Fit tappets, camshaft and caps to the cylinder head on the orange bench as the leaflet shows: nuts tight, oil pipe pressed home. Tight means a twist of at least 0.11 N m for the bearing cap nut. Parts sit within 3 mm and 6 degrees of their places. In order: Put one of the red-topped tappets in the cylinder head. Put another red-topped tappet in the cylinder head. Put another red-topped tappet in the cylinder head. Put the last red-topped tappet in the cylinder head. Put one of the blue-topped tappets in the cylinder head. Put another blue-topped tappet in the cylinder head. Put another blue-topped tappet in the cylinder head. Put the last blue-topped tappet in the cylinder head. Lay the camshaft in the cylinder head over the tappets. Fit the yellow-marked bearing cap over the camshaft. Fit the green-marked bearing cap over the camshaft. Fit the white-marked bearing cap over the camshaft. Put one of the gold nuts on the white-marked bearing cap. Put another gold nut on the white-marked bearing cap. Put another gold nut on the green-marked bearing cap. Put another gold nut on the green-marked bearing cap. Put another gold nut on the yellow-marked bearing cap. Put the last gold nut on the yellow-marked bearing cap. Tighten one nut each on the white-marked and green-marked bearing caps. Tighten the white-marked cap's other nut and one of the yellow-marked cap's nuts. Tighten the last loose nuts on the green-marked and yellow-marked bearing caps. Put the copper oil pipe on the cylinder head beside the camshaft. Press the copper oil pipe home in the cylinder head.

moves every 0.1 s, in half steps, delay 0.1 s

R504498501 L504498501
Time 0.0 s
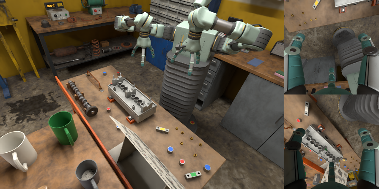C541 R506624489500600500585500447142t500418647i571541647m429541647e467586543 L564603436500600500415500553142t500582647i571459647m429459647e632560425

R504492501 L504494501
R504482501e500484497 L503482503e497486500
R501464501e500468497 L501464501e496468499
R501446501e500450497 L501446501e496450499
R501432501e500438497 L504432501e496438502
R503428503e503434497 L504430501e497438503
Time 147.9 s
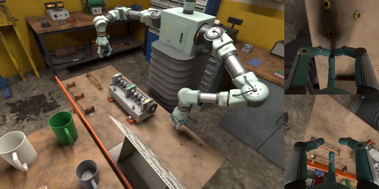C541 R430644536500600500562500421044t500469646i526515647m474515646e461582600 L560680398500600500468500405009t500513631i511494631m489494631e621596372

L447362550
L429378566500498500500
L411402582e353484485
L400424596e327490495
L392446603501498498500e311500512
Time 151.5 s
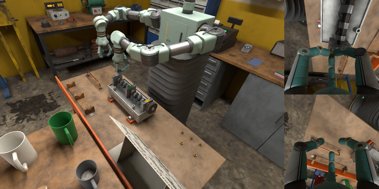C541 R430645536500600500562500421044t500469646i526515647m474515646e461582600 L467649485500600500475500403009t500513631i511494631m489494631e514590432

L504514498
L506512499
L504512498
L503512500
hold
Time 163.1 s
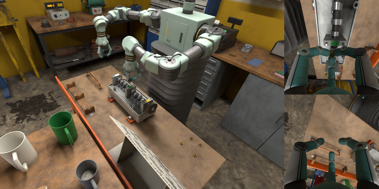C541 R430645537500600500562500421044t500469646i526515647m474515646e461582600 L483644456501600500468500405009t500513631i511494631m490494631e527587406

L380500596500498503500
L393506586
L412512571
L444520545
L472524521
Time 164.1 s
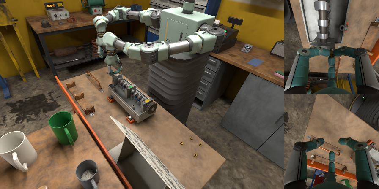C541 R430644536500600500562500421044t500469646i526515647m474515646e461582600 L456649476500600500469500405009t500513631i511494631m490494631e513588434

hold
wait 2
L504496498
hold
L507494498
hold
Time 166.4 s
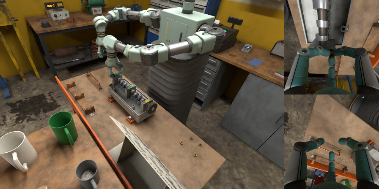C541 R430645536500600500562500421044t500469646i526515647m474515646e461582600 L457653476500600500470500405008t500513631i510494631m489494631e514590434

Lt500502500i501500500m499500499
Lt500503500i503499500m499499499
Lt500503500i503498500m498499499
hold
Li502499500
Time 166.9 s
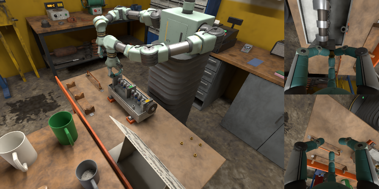C541 R430644536500600500562500421044t500469646i526515647m474515646e461582600 L457653476500600500470500405016t500517632i513492631m486492631e514590433

Lm500500499
Lm500500499
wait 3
L504498501
L503498503
hold
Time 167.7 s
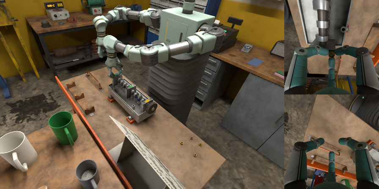C541 R430645536500600500562500421044t500469646i526515647m474515646e461582600 L457653476500600500470500405017t500517632i515491631m486492630e514590434

hold
Lt500501500i501500500m499499501
Lt500501501i501499501m498499502
Li501499501
Lt500501501i501499501
R507496495500488500500t500504500i496497500m503498500 L506484499t500504500i504498500m497498500
R510496485500470500500 L507462498m497498500
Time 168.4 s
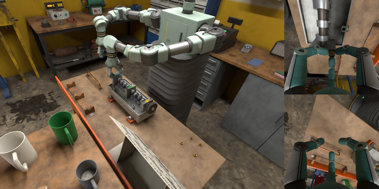C541 R430645536500600500562500422043t500470646i525515647m475515646e461582600 L457653476500600500470500405022t500519633i516490632m484491632e514590434

R515494471500442500500t500504500i496498500m503498500 L517434485i503499500
R521494458500416500500t500504500i496498500m503498500 L538414466
R526492449500394500500t500504500m503498500 L564414436500502500500e526456413
R530492440500380500500t500504500m503498500 L591434412e546470385
R532492438499372502500t500504499i495497498m505497499 L610462396e564490372
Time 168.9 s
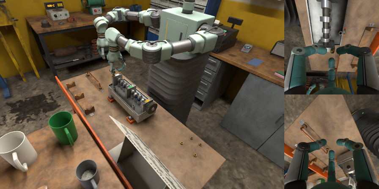C541 R434644528500600500596500471031t500477646i520511647m479512646e457583594 L465638468499600500469500405028t500522632i519489632m481489632e518582420

R533492437500368500500t500501500i499500500m502499500 L617488389e578502371
R532492438500366500500t500505499i493496498m506497498 L620502389500502497500e589510376
R530492437500366500500t500499501i501501501m499500501 L620512389500502497500e598516384
R530494440500368500500 L620516389
R532492438500368500500 L619518387500502500500
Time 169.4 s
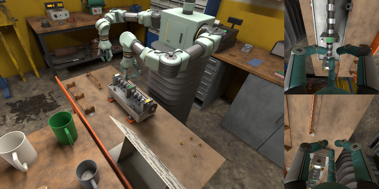C541 R440643515500600500578500562025t500479646i517510646m482510646e451584584 L489638444500600500468500405028t500522632i519489632m481489632e538583393

R532492438500368500500 L619518387500504500500
R531492435500368500500 L619518387
R531492435498368499500 L619516387
R530494437498368499500 L619516387
R532494438498368499500 L619516387498502499500
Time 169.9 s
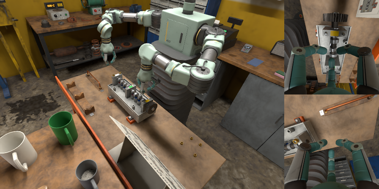C541 R446642501500600500493500600027t500478647i518511647m481510647e446582571 L514642420499600500467500406028t500522632i519489632m481489632e567585374

R530492440500368500500 L619516387
R532492438499368502500 L619516390500504500500
R530492437499368502500 L617516389
R530494437500368500500 L617522389
R530494437500368500500 L616528391
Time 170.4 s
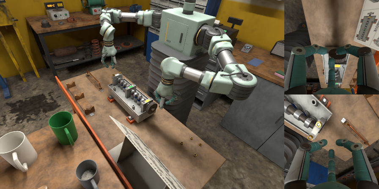C541 R452641488500600500414500551027t500478647i518511647m481510647e442577557 L538646396499600500465500406028t500522632i519489632m481489632e603584368

R529496441500372500500 L612542395498502499500
R527500447500380500500 L605562402
R521510458500404500500 L592588415
R513522472498434499500 L575612429
R506526487498464499500 L556626450500502500500
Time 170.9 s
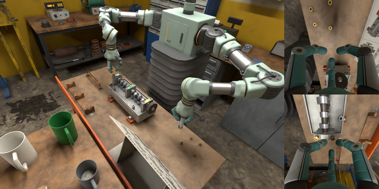C541 R457642477499600500403500475027t500478647i518511647m481510647e441573545 L559661376500600500464500407028t500522632i519489632m481489632e628585372

R503520497 L536628468
R502508501500494500500 L520612485
L509590495
L504558501
L503530503
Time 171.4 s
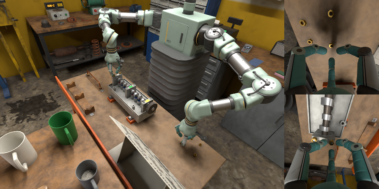C541 R457645476500600500405500468027t500478647i518511647m481510647e441575544 L564684371500600501463500407028t500522632i519489632m481489632e628593374

L500508503
hold
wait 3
R499498504 L499496504
R499500507 L496496505
hold
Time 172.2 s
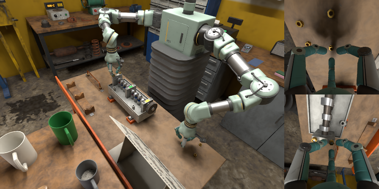C541 R457645476500600500405500468027t500478647i518511647m481510647e441575544 L564686371500600500463500407028t500522632i519489632m481489632e627594374

hold
hold
hold
L502504504498480499500e488504498
L501514506498462499500
L499528507498448499500
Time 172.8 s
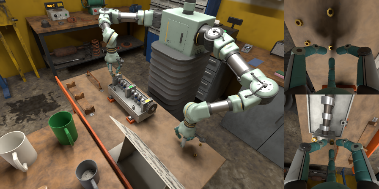C541 R457645476500600500405500468027t500478647i518511647m481510647e441575544 L564686372500600500468500405028t500522632i519489632m481489632e626595373

R500498503 L501536506500448500500
L501540506500462500500
L502538504
L500524503
L502510501
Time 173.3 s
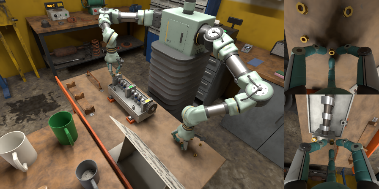C541 R457645476500600500405500468027t500478647i518511647m481510647e441575544 L564694372500600500496500400028t500522632i519489632m481489632e624600374

hold
Lt500500501m499500501
Li500499501
hold
Lt500495501i496502501m504502501
hold
Li496502500
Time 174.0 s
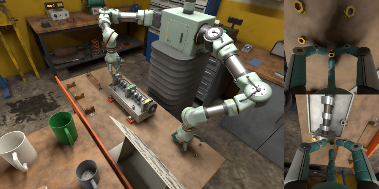C541 R457645476500600500405500468027t500478647i518511647m481510647e441575544 L564694372500600500496500400021t500518633i516490633m484491632e624600374

Lt500496500i496503500m504502500
Li496503500m504503500
L502502504t500496500i496502500m504503500
Lt500496500i496502500m504502500
Lt500500499i498501499m502501499
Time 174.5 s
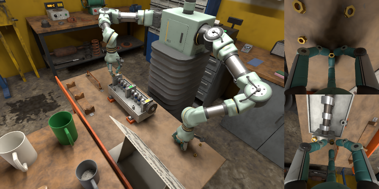C541 R457645476500600500405500468027t500478647i518511647m481510647e441575544 L563694372500600500496500400011t500513633i512493633m488493633e624600374

Lt500497497i493504495m506504495
Lt500493494i489506491m511506491
Lt500491494i488507491m512506491
Lt500492495i489506492
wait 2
L500474503
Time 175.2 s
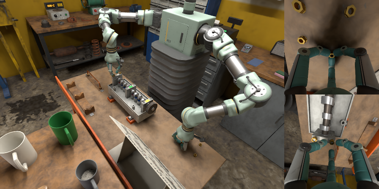C541 R457645476500600500405500468027t500478647i518511647m481510647e441575544 L564695372500600500496500400009t500513631i511494631m489494631e624600374

L499444504
L492402509
L487372520
L471356536500504500500
L457352553500506500500e481452485
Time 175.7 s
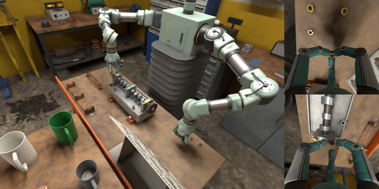C541 R457645476500600500405500468027t500478647i518511647m481510647e441575544 L561676374500600500496500400009t500513631i511494631m489494631e627592373

L438366574500508500500e448460479
L423382589501508498500e418470475
L410406605501510498500
L401422613501510498500
L398438618500512500500
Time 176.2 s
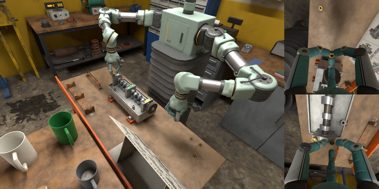C541 R457645476500600500405500468027t500478647i518511647m481510647e441575544 L545652393500600500489500401009t500513631i511494631m489494631e611586369

L395446621500512500500
L395450624500512500500
L394450625500512500500
L395450624500512500500
L395450624502512501500
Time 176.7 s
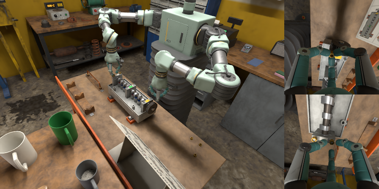C541 R457645476500600500405500468027t500478647i518511647m481510647e441575544 L523642418501600499480499402009t500513631i511494631m489494631e575585372

L395454624502512501500
L394460625502512501500
L395482624500512500500
L399506619500510500500
L422540594499508502500
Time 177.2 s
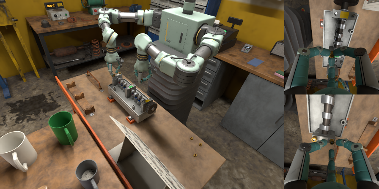C541 R457645477500600500405500468027t500478647i518511647m481510647e441575544 L500636444501600499472500404009t500513631i511494631m489494631e542582389

L447566565500506503500
L477568532
L493556512
L502532501
L503516500
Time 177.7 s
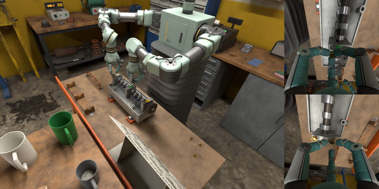C541 R457645477500600500405500468027t500478647i518511647m481510647e441575544 L493648452500600499470500405009t500513631i511494631m489494631e535590397

hold
hold
hold
hold
hold
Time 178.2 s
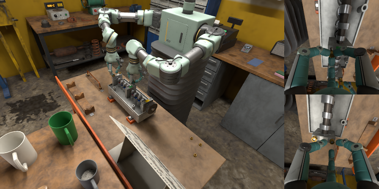C541 R457645477500600500405500468027t500478647i518511647m481510647e441575544 L493649453500600499470500405009t500513631i511494631m489494631e535591397

hold
hold
L506498499
L507498498
hold
hold
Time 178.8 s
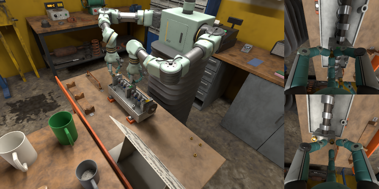C541 R457645477500600500405500468027t500478647i518511647m481510647e441575544 L493649452500600500470500405009t500513631i511494631m489494631e535591397

hold
L506504499
L506512499
L506514499
L504514498
L504512498
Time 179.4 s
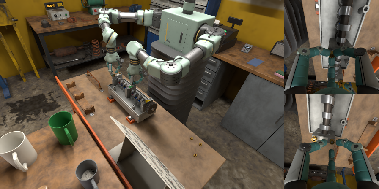C541 R457645477500600500405500468027t500478647i518511647m481510647e441575544 L493651452500600500470500405009t500513631i511494631m489494631e536592397

L503512500
L503510500501502498500
L503508500
Lt500493496m509506495
L506504499500500500500
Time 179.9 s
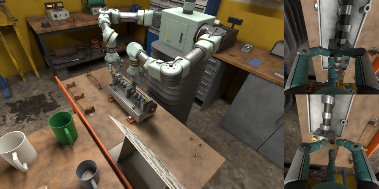C541 R457645477500600500405500468027t500478647i518511647m481510647e441575544 L493653452500600500469500405008t500513631i511494631m490494630e536594397

hold
hold
hold
Lt500496498i494504496m506503496
Lt500500499i500501500m501500500
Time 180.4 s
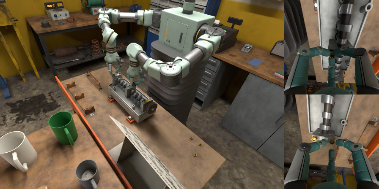C541 R457645477500600500405500468027t500478647i518511647m481510647e441575544 L493653452500600500469500405008t500513631i510494631m489494631e536594397

Lt500502500i501499500m499499500
Lt500503500i503499500m498499500
Lt500503500i503498500m498499499
hold
Li502499500
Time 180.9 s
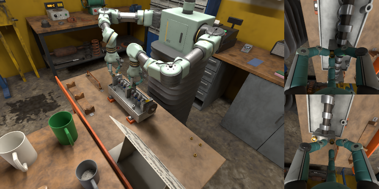C541 R457645477500600500405500468027t500478647i518511647m481510647e441575544 L494653452500600500469500405016t500516631i513493631m486492632e536594397

hold
hold
Lm500500499
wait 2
L504474498t500504500i503498500m497498501
L512452492t500504501i504497501m496497502
L537434470t500504501
L567436446
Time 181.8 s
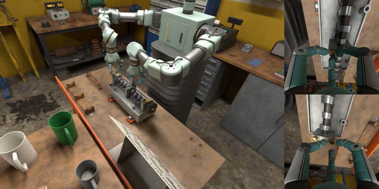C541 R457645477500600500405500468027t500478647i518511647m481510647e441575544 L494649452500600500469500405024t500520632i517490632m482490632e537590395

L597456421500502500500
L615478405
L624500400
L625512398500502500500
L624518400
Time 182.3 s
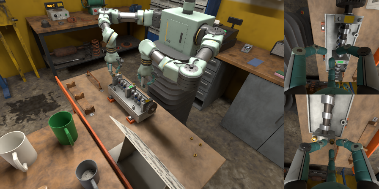C541 R457645477500600500405500468027t500478647i518511647m481510647e441575544 L515643434499600500468500405027t500522632i518489632m481489632e561586377

L623522401500504497500
L623522401
L623522401
L623522401500502500500
L624522400500502500500
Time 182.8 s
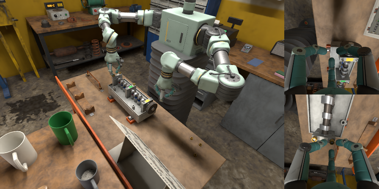C541 R457645477500600500405500468027t500478647i518511647m481510647e441575544 L540648413500600500466500406027t500522632i518489632m481489632e599585368

L623526401
L622530403498502499500
L616546406498502499500
L610562411
L597588421500502500500
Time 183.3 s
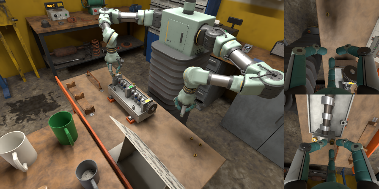C541 R457645476500600500405500468027t500478647i518511647m481510647e441575544 L566655392500600500465501406027t500522632i518489632m481489632e635582374

L581606434
L559618455
L538616472497502500500
L520598488
L508572496
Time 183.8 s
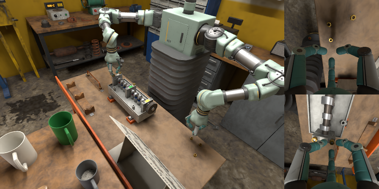C541 R457645476500600500405500468027t500478647i518511647m481510647e441575544 L580678380500600501463501407027t500522632i518489632m481489632e641586378

L503540503
hold
L499502504
L500498503
hold
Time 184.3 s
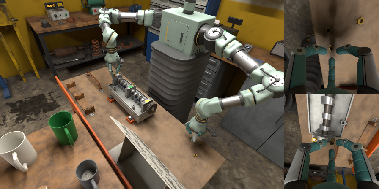C541 R457645476500600500405500468027t500478647i518511647m481510647e441575544 L580686379500600500463500407027t500522632i518489632m481489632e640589377

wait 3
L498496506
hold
L496496505
hold
hold
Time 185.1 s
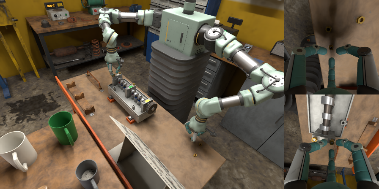C541 R457645476500600500405500468027t500478647i518511647m481510647e441575544 L580686380500600500463500407027t500522632i518489632m481489632e639589377

hold
L502504504500480500500
L502514504500462500500e488506496
L503528505500446500500
L502536504500446500500
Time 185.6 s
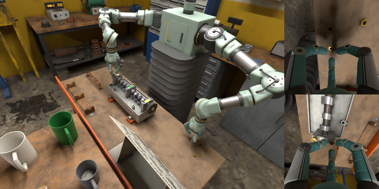C541 R457645476500600500405500468027t500478647i518511647m481510647e441575544 L580688380500600500479500402027t500522632i518489632m481489632e638589377

L502540504500460500500
L499538504
L500526503
hold
hold
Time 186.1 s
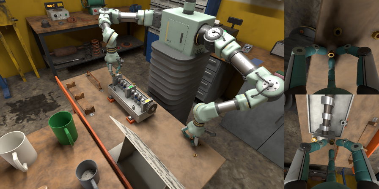C541 R457645476500600500405500468027t500478647i518511647m481510647e441575544 L580695380500600500497500400026t500522632i518489632m482489632e636593377

Li501500501
Lt500501501
Lm499499501
Lt500495501i497502501m503502501
hold
Li496502501m504502501
Lt500497500i496502500m504502500
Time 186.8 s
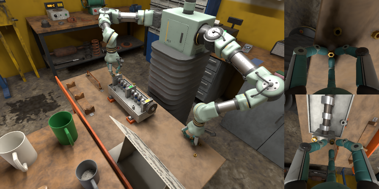C541 R457645477500600500405500468027t500478647i518511647m481510647e441575544 L580695380500600500497500400019t500517632i515491632m485491632e636593377

Lt500497500i496502500m504502500
Lt500497500i496502500m504502500
Lt500497501i496502501m504502501
Lt500501500i500500501m499500500
Lt500498498i496503497m504503497
Lt500494495i491505492m509505492
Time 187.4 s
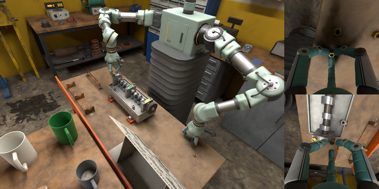C541 R457645477500600500405500468027t500478647i518511647m481510647e441575544 L580695380500600500497500400011t500514632i511493632m488493632e636593377

Lt500491494i488507491m512507491
Lt500492495i489506492m511506492
hold
hold
R496482512500504500500 L502474504
R489468527500508500500 L499448504
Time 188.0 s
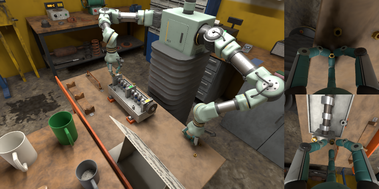C541 R457645477500600500405500468027t500478647i518511647m481510647e441575544 L580695380500600500497500400009t500513631i511494631m489494631e636593377

R475466560500518500500 L491408508
R463478591500528500500 L479382517
R450492619500538500500 L458366530
R445498633500544500500 L438366545500502500500
R441502637500546500500 L415380558500504500500e437490473
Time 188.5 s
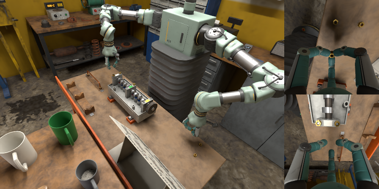C541 R449641494500600500401500488027t500478647i518511647m481510647e444572564 L574672384500600500497500400009t500513631i511494631m489494631e639586377

R441504637500546500500 L399396568500506500500e402494462
R439504636500544500500 L387416573e372502459
R441504635500544500500 L379432580500506500500
R444504630500542500500 L377442583
R452504620502538501500 L374448586500506500500
